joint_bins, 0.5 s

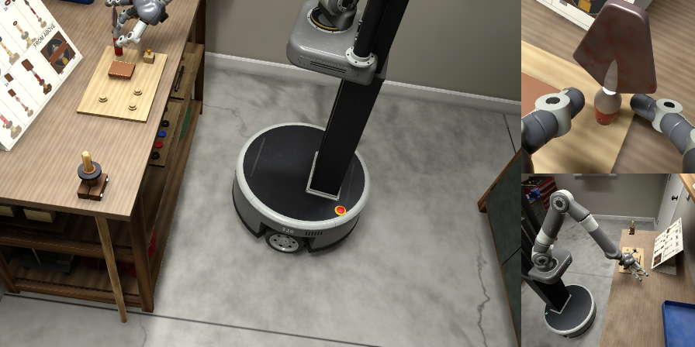R joints -40 31 -25 119 -43 -27 143, 673 256 934, 62 38 -68, 54 -84 2, 42, tips 0 -34 176, 30 125 157, 0 31 178, -30 121 160. Torso joints 725. Base. Camera 30 1438 1914, 7 -63 -77, -96 -25 12

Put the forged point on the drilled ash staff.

128 128 129 128 127 129 129 35 128 138 128 128 128 128 128 118 128 128 128 128 128 128 128 128
